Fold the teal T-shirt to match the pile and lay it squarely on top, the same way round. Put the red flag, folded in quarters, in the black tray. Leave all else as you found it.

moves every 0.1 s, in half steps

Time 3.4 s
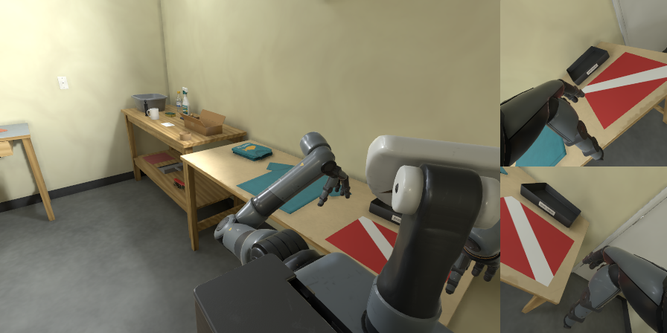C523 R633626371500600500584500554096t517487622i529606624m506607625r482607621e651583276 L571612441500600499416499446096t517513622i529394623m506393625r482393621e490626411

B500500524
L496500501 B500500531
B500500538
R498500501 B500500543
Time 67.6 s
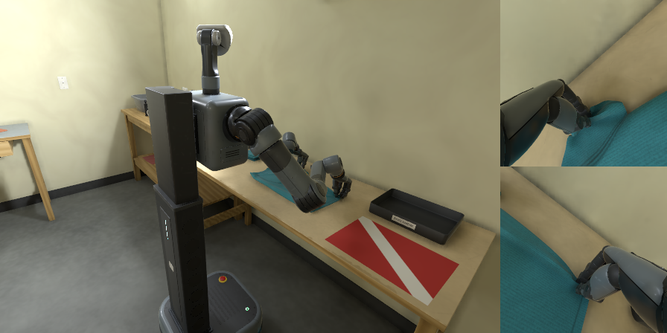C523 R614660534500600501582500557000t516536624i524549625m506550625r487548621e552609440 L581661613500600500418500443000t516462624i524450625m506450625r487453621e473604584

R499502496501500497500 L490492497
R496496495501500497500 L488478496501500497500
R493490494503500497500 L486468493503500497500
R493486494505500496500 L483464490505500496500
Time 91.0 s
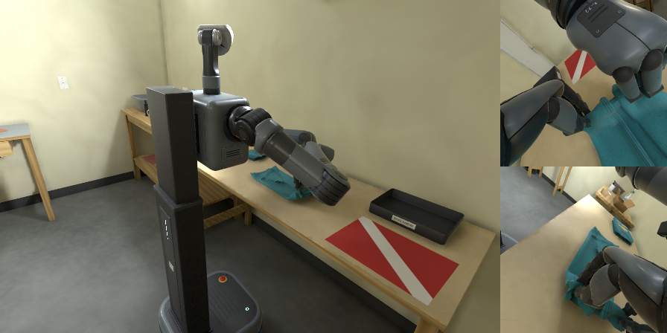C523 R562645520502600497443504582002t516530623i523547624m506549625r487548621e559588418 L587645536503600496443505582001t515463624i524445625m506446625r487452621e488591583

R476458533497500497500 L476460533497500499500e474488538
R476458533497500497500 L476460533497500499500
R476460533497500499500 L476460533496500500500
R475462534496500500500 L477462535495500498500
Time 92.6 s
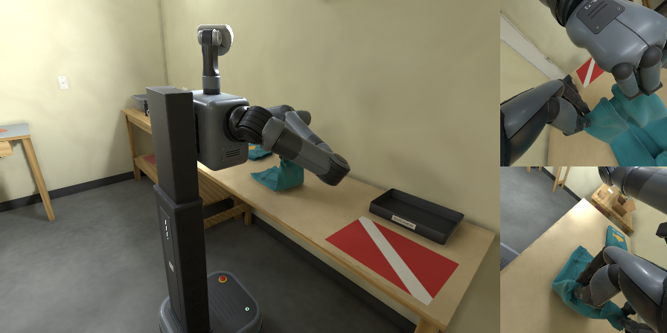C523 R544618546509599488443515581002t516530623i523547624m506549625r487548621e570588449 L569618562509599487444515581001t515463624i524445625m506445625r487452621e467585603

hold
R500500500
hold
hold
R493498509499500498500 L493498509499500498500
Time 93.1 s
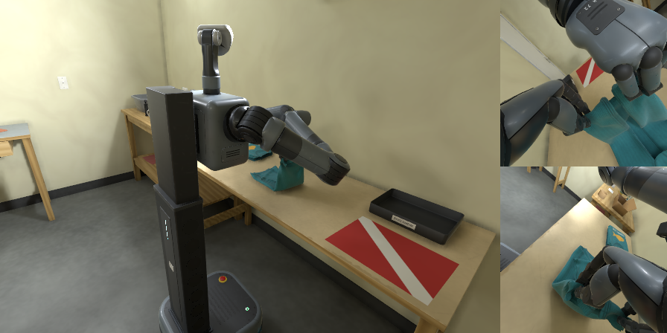C523 R544618546508599487443515581002t516530623i523547624m506549625r487548621e570588449 L569618562508599487444515581001t515463624i524445625m506445625r487452621e467585603

R485498521 L485496521497500497500
R475496534497500497500 L475496536495500498500
R469498542494500496500 L470498544495500498500
R470502544494500496500 L470504544494500496500
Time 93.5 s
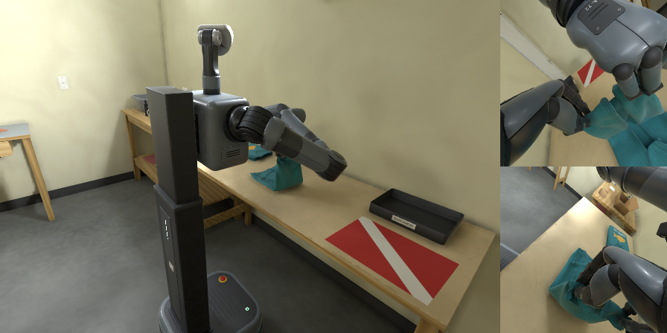C523 R539618553510598485444519581002t516530623i523547624m506549625r487548621e570588459 L564618569511598484444519581001t515463624i524445625m506445625r487452621e461586605

R469508542494500496500 L471510541
R470516540497500497500 L472518539497500497500e467500509
R472524539499500496500 L474524538495500498500
R473528536497500497500 L474528538495500498500
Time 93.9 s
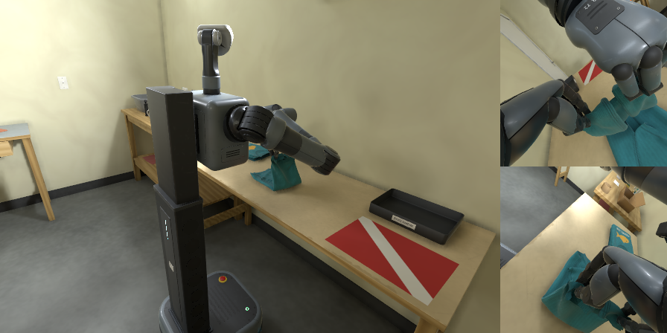C523 R533621562513597481444523580002t516530623i523547624m506549625r487548621e568589471 L558621578513597481444524580001t515462624i524445625m506445625r487452621e453587606

R473528536497500497500 L474530538497502497500
R473528536497500497500 L474530538497502497500
R473528536497500497500 L473530536495500498500
R473530536497500497500 L473530536
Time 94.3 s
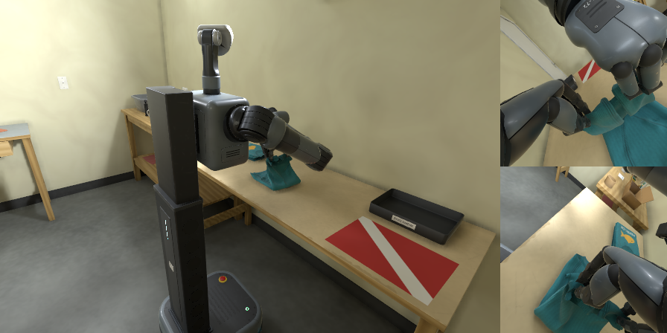C523 R527628570515596477445527579002t516530623i523547624m506549625r487548621e564589481 L553628586515596477445528579001t515462624i524445625m506445625r487452621e448589606

R475530536 L476530537497500499500i498522489
R475532536499500496500 L475532536497500497500
R475532536497500497500 L477534535497500497500
R475532534497500497500 L476534533497500497500
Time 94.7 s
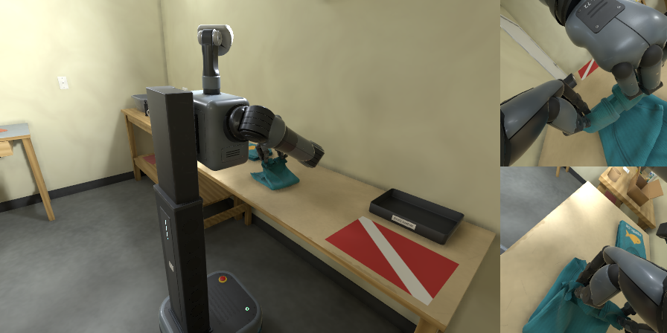C523 R522635578517595475445531578002t516530623i523547624m506549625r487548621e559590490 L547635594517595475446531578001t515462624i524445625m506445625r487452621e444591605

R476534533497500497500 L476534533495500498500
R476534533 L477536535
R476534533499500496500 L476536533497500499500
R476534533497500497500 L476536533497500497500
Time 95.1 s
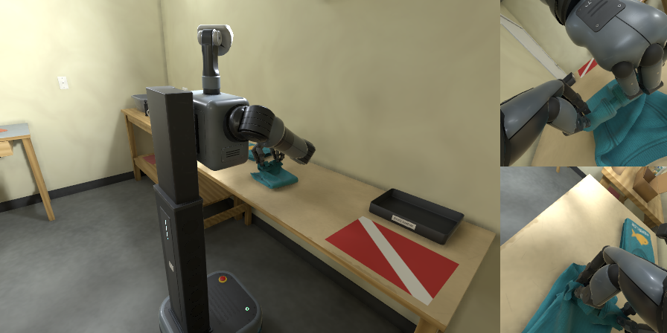C523 R518641585519594473446533577002t516530623i523547624m506549625r487548621e552590498 L543642601519594472446533577001t515462624i524445625m506445625r487452621e442594604

R476534533497500497500 L478534532497500497500
R479530530 L481530529497500499500
R482526524499500498500 L484526524497500499500
R487518516 L488518518
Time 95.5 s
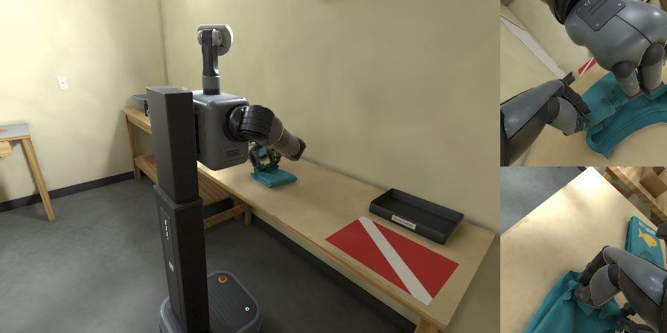C523 R513649592521593470447536576002t516530623i523547624m506549625r487548621e545590505 L538649608521593470447536576001t515462624i524445625m506445625r487452621e443595603

R491512510 L492512512
R496506506500500500500 L496504506500500500500
hold
hold
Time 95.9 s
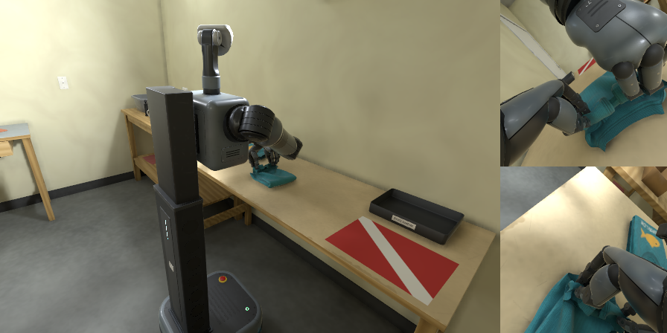C523 R511651594521593469447537576002t516530623i523547624m506549625r487548621e543590507 L537651610521593469447537576001t515462624i524445625m506445625r487452621e443595603

hold
hold
R502500495 L502502499
R503502490 L501502497
R506504487 L502504495
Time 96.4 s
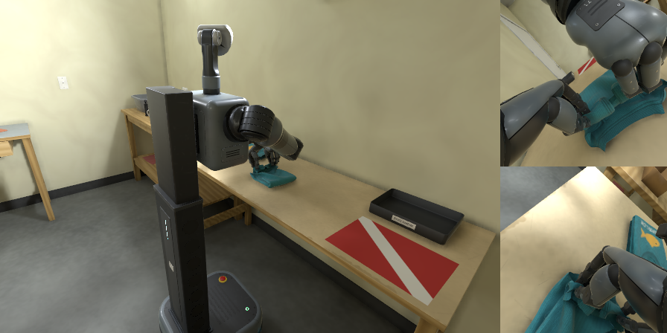C523 R512651593521593470447537576002t516530623i523547624m506549625r487548621e543590506 L537652610521593469447537576001t515462624i524445625m506445625r487452621e443595603

R507504484 L505504496
R507504486 L505504496
R506504489 L503504497499500498500
R503504490 L503504497
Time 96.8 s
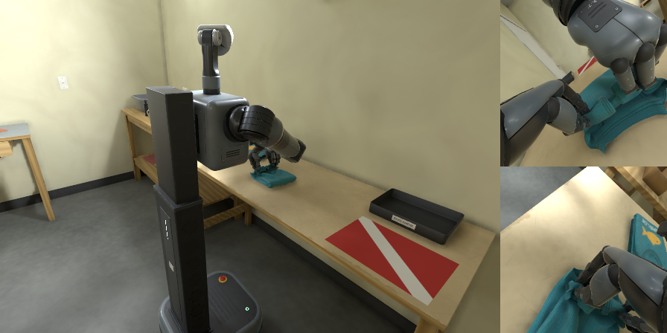C523 R513652590521593470447537576002t516530623i523547624m506549625r487548621e546592503 L538653609521593469447537576001t515462624i524445625m506445625r487452621e444596602

R502502493 L501502497
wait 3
R500500500
Rt505534486m500489494 Lt506465482i498521490m500512494
Rt503523492i499493496m500499497r499508501 Lt504478490i499511494m500503496r499493501
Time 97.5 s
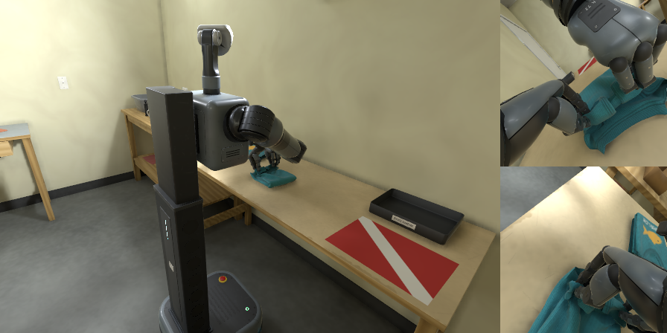C523 R514652589521593470447537576002t516530623i523547624m506549625r487548621e546592503 L538653608521593469447538576001t515462624i524445625m506445625r487452621e444596602

Rt501503499i501514501m500512500r498520502 Lt502503499i501492499m500489499r498480502
Rt501490501i502524502m500522501r498523501 Lt501519501i502482500m500482500r498477501
Rt501485501i502525500m500524499r498521500 Lt501522501i502481500m500482500r498479500
Ri502518499m500517499r499510498 Lt500519500m500488500r499490498
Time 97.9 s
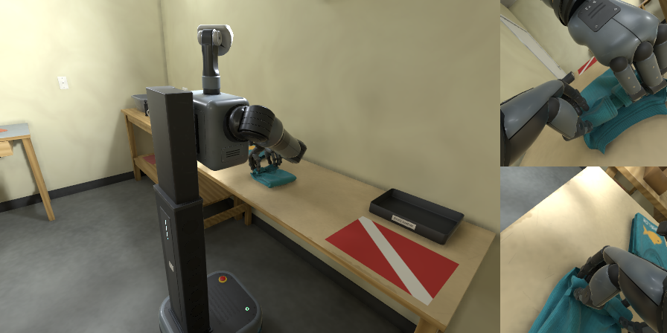C523 R514652589521593469447537576020t517528623i525564625m506564626r486568623e546592503 L538653608521593469447538576021t517471624i525433625m506432625r486432623e444596602

Rt500494500i501507499m500507499 Lt500507500i500495500m500496500
Rm500501500r500501499 Lt500501500r500499499
Li500501500m500501500
Rt500501500
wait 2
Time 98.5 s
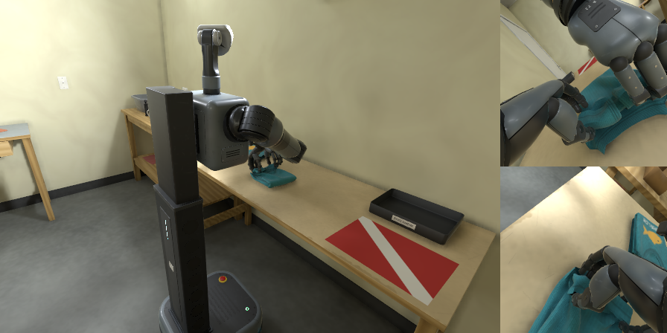C523 R514652589521593469447537576040t517519623i526575624m506575624r485575621e546592503 L538653608521593469447538576040t517482624i526425625m506425625r485425621e444596602

R500490500503500501500 L500490500503500503500e497488508
R500478500505500502500 L498478501506500504500
R501464497509500505500 L501464497507500506500
R503454490509500507500 L505454491509500507500
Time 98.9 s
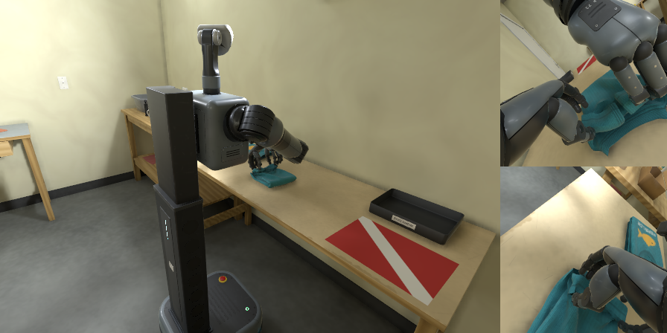C523 R513649589520594472446534577040t517519623i526575624m506575624r485575621e548592501 L538650609519594472446534577040t517482624i526425625m506425625r485425621e442593604

R510450481515500511500 L512448482514500509500
R515452473519500514500 L519450473518500512500
R523458461516500513500e544508437 L528456463518500512500
R532466451513500512500 L537464453517500510500
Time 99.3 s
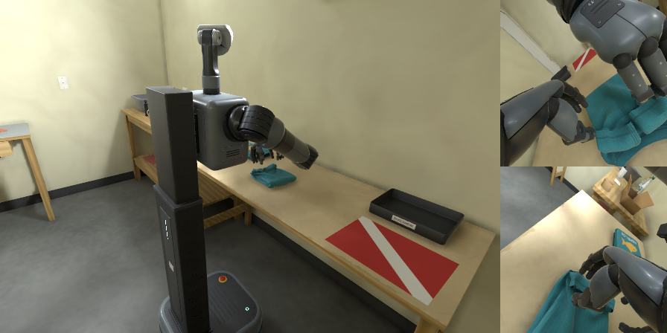C523 R516638584511598485444518581040t517519623i526575624m506575624r485575621e557593489 L542638603511598484444519581040t517482624i526425625m506425625r485425621e442589607

R536478445513500510500 L541478445513500510500
R541488441509500507500 L543486440511500506500e535490501
R542492438509500507500 L545490439510500505500
R542494438509500507500 L543492440509500507500
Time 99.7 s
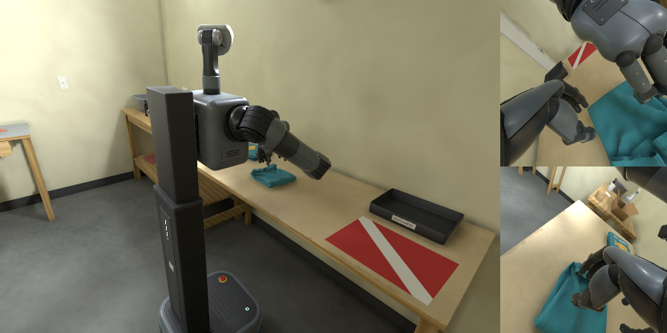C523 R525634571504600494443507582040t517519623i526575624m506575624r485575621e563596471 L551635591504600494443508582040t517482624i526425625m506425625r485425621e450587607

R538496444507500506500 L538494444509500505500
R531496453504500505500 L534494454508500503500
R522496468504500505500 L524496469505500502500
R513498480503500503500 L514498481503500503500
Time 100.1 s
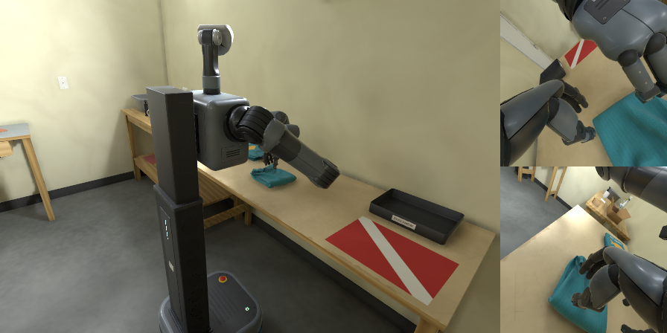C523 R531633562501600499443501582040t517519623i526575624m506575624r485575621e566596456 L558633582501600499443501582040t517482624i526425625m506425625r485425621e458586605

R507500491 L507500491
hold
hold
R498500501
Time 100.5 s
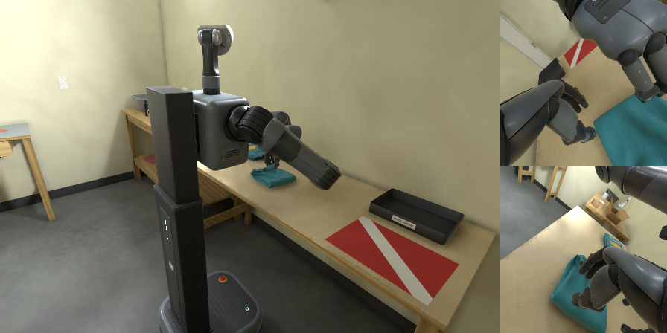C523 R532633560500600501443499582040t517519623i526575624m506575624r485575621e566596455 L559633580499600500443500582040t517482624i526425625m506425625r485425621e460586605

R496500501t500496500i500503500m500503500r500504500 L496500501t500502500i500497500m500497500r500497500
R494504511506500504500t500491500i501508500m500508500r499508500 L490502508505500502500t500508500i501492500m500492500r499492500
R488508524512500508500 L481508518511500506500
R480514536516500513500 L470514527518500512500
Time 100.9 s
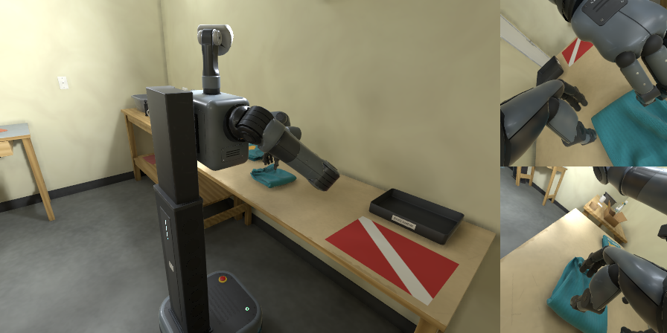C523 R531634563497600505443494582053t517512623i527581624m506582624r484581621e564597455 L557634582497600504443495582052t517487624i527419625m506419625r484419621e458586605

R475518544521500515500 L462518534521500515500r500498500
R473520547524500516500 L459518538524500516500
R472520548524500516500 L459520538524500516500
R473520547524500516500 L461518537524500516500
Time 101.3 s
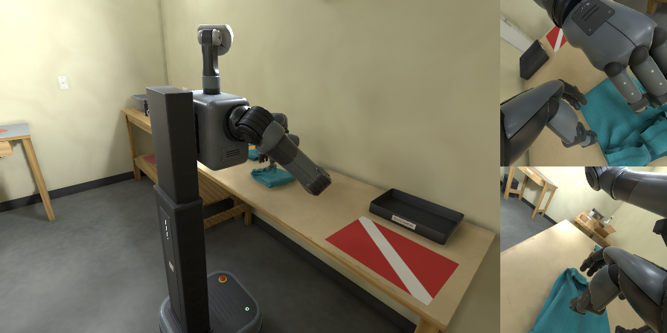C523 R524638574485597521445474579057t517510623i527583624m506583624r484583621e559604458 L547639591486597521445475580056t516490624i527417625m506417625r484417621e456583608

R476522544523502515500 L464520534521500515500
R480524536520502512500 L469524530518500512500
R483528528514500509500 L475528523513500510500
R487530520 L482530516507500506500
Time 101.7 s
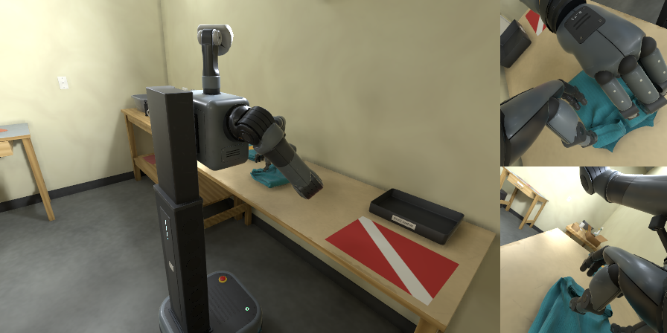C523 R520643582476591534448458575057t517510623i527583624m506583624r484583621e554609461 L540644598476591533448459575056t516490624i527417625m506417625r484417621e454582608

R491532514 L489532511
R495532509 L492532507
R496526506 L496526506
R497518503 L499518503
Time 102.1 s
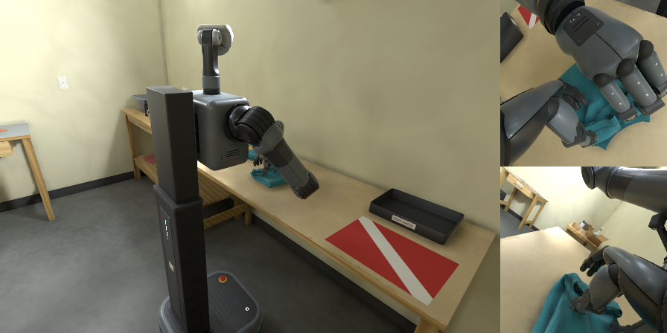C523 R518650585475590535448457574057t517510623i527583624m506583624r484583621e551610463 L538650600476591534449458575056t516490624i527417625m506417625r484417621e453584608

R498512501 L498512501
R498506501 L498506501
L500502500
hold
